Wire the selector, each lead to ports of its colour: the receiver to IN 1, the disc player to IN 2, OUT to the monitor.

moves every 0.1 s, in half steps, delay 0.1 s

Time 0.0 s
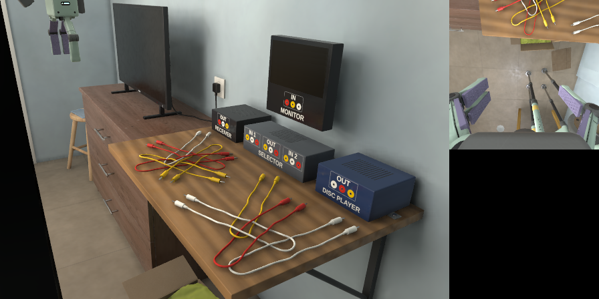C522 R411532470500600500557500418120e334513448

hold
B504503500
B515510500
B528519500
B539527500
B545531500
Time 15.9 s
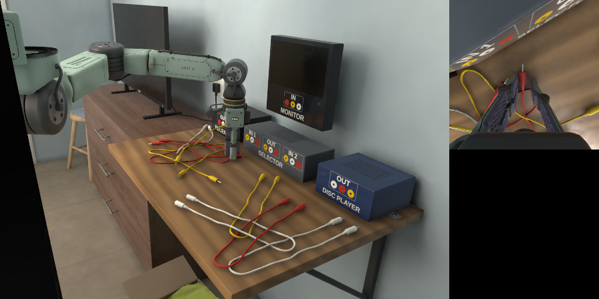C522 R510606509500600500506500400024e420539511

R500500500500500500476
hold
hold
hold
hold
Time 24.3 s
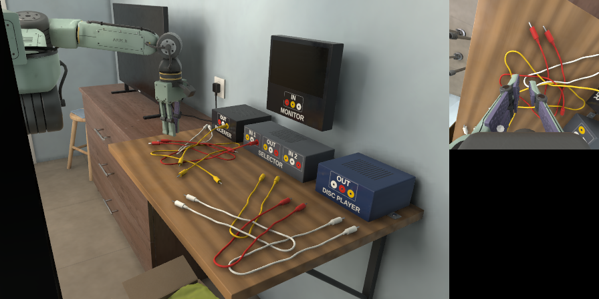C522 R464591514500600500557500582018e375521502

R521574485502486499500
R514568488502490499500
R506548495
R500526500
R500514500
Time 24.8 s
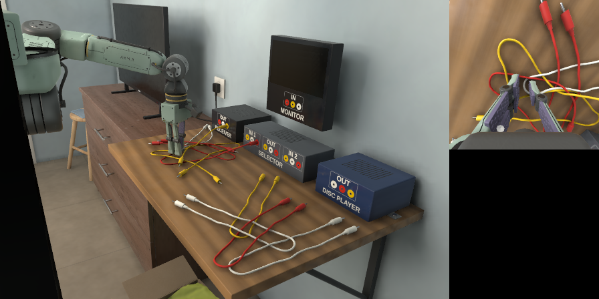C522 R468606512500600500550500586018e379527505

R500506500
hold
hold
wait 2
R500506500500500500482
hold
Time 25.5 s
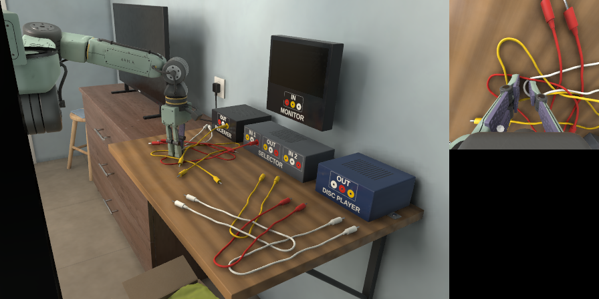C522 R468607512500600501550500586018e380528505

hold
R501506502
hold
hold
hold
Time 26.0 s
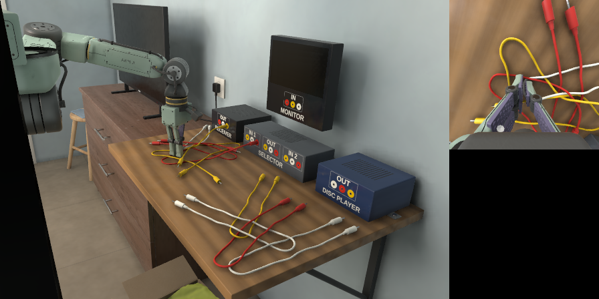C522 R468607511499600500550500587004e380528505

hold
R497500499e494492496
R491492496
R477484485
R459482469
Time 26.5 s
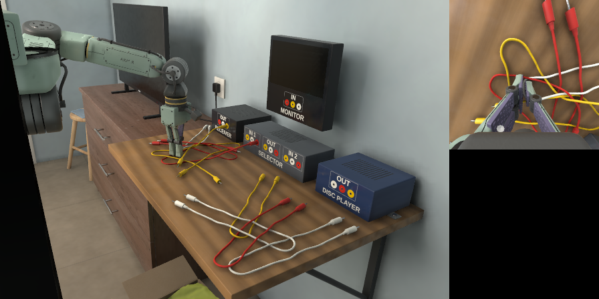C522 R467607511500600501550500587003e379526505

R445488458
R439498455e442486469
R446504460e450490472
R463510472498500501500e466498482
R481510485e485502492
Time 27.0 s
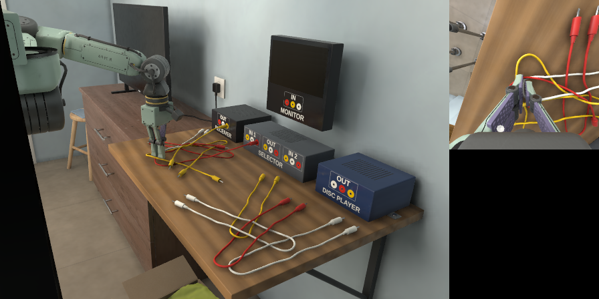C522 R454604502500600501550499586003e366523498

hold
hold
hold
hold
hold
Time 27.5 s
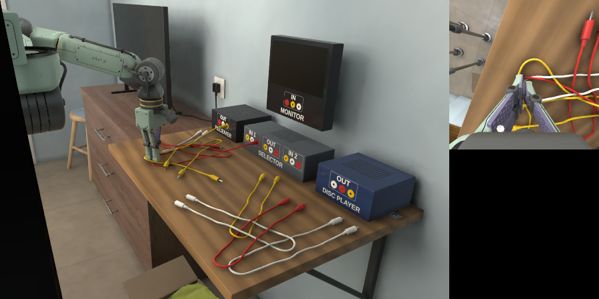C522 R452606500500600500550500586003e364524497

hold
R501502502
hold
hold
hold
hold
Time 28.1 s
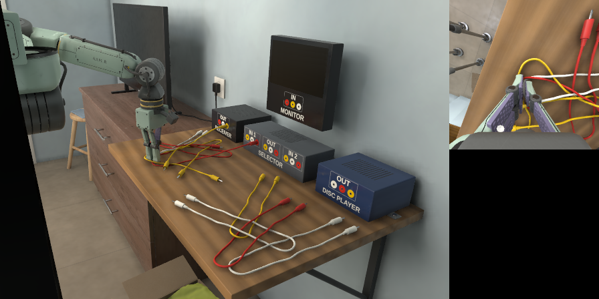C522 R452606500500600500550500586003e364524497

R500500500500500500521
hold
hold
hold
hold
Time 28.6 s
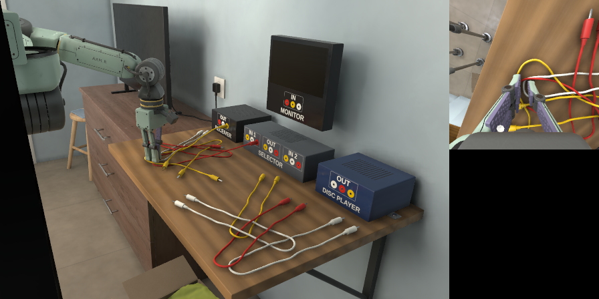C522 R452606500500600500550500586017e364524497

hold
R497492499
R499478498
R500452500500502500500
R500422500500508500500
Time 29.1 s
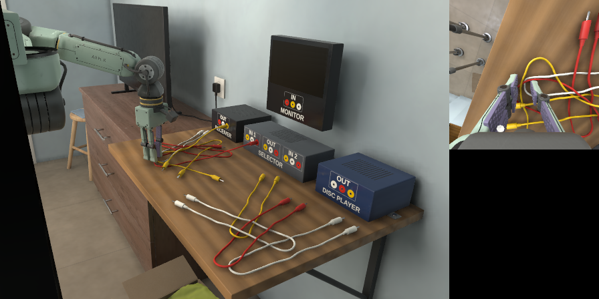C522 R452604500500600500550500586024e364523497

R506410512500522500500
R518422531500544500500e514482502
R533446560498558501500e532500519
R547474584500564500500e551518534
R555494595500564500500e561528541
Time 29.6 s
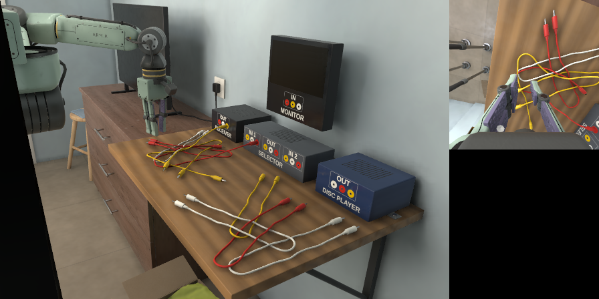C522 R455585506500600500572500569024e366518496

R557502599501566502500
R556502601503566501500
R556502601502564499500
R556502601502564499500e577522528
R555502598502564499500e582516523
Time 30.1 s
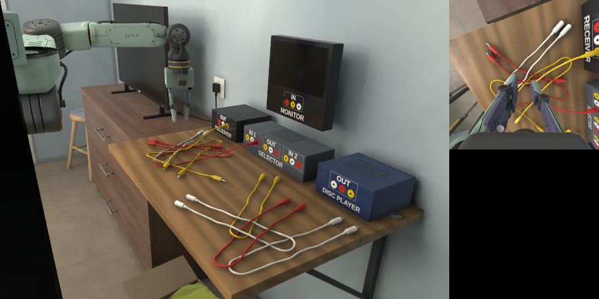C522 R470584532500600499598500518024e383527506

R556504597502564499500e584522520
R554512592502560499500e587524516
R542520573504550500500
R524528542504534500500
R509526518504518498500
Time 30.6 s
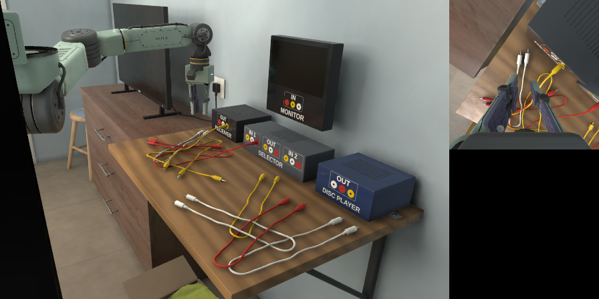C522 R483586555500600499594500465024e405532511

R501514506502508499500
hold
R500500500
hold
hold
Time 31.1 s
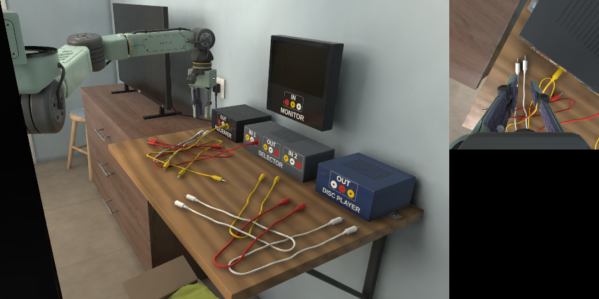C522 R484589557500600500590500457024e406534511

R497512490
R495528478500502500500
R490554463500506500500
R488570454500506500500e464524500
R492568466500504500500
R496552484
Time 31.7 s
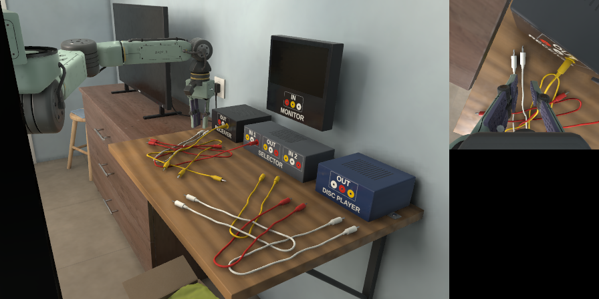C522 R482599550500600500589500455024e401538512

R498532496
R498518501
hold
hold
R502500499
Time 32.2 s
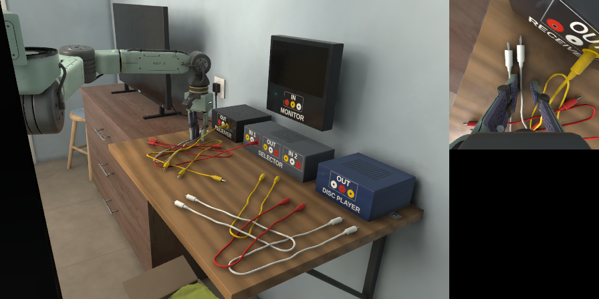C522 R482607548500600500589500454024e399542512

hold
hold
hold
R494500505
R490500512
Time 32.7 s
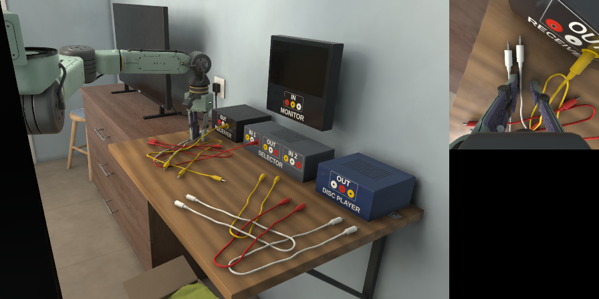C522 R482607548500600500589500454024e399542512

R494500523
R506500533
R517500538
R524500537
R521500528
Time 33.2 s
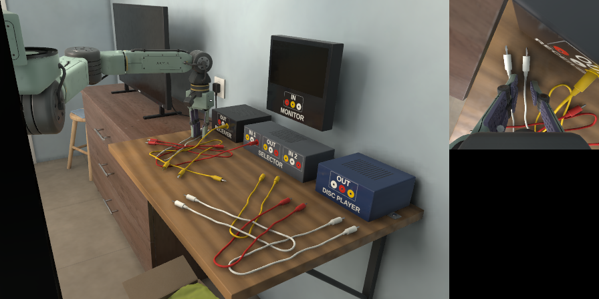C522 R483607556500600500589500454024e403543512

R515500517e522494500
hold
hold
hold
hold
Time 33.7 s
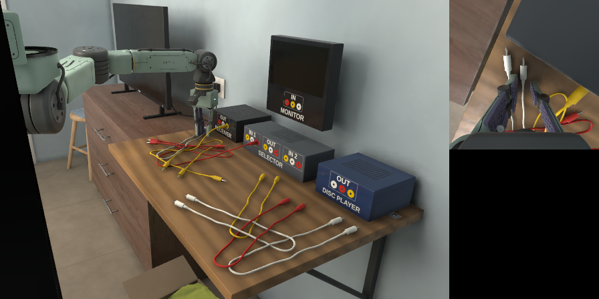C522 R486607559500600500589500454024e408543512

hold
hold
R500500500500500500494
hold
hold
hold
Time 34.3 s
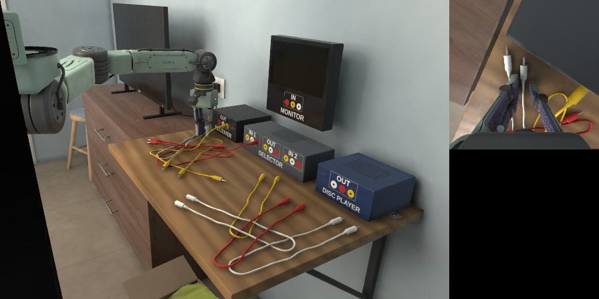C522 R486607559500600500589500454018e408543512

R502500504
R505500509500502500500
R506502512
R507502514500502500500
R505502511
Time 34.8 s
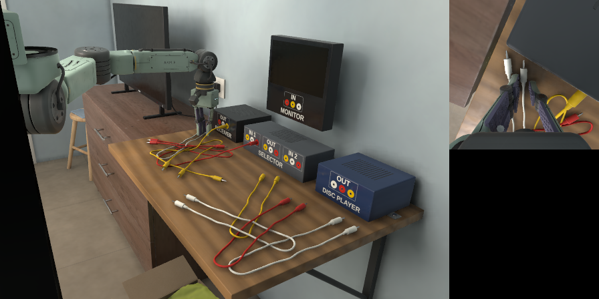C522 R486607561500600500588500453018e410543512

R503500505
hold
hold
hold
hold
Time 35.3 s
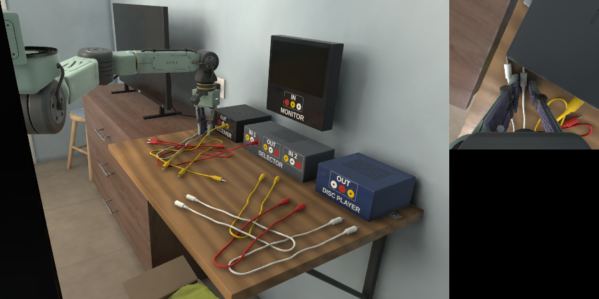C522 R487607562500600500588500453018e411543512

R498500501500500500482
hold
R500500500
hold
hold
hold
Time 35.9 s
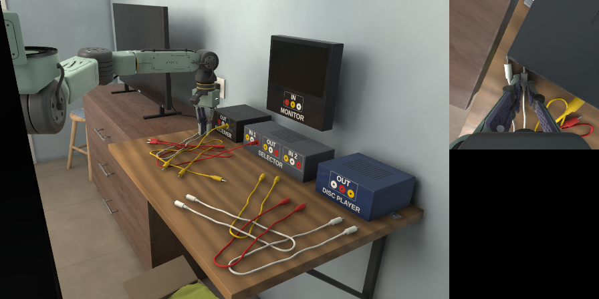C522 R487607562500600500588500453011e411543512

R500498500
R500494500
R500474500499504498500
R502446499497508495500
R509422487495514489500
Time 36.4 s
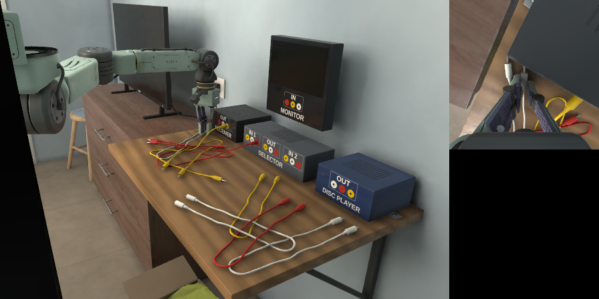C522 R487605562501600500588499452011e411543512

R518416464491520487500e487466497
R531430437488524486500e485472497
R540458415488526486500e487492500
R547482402486526487500e489512501
R547496399486524487500e496518502
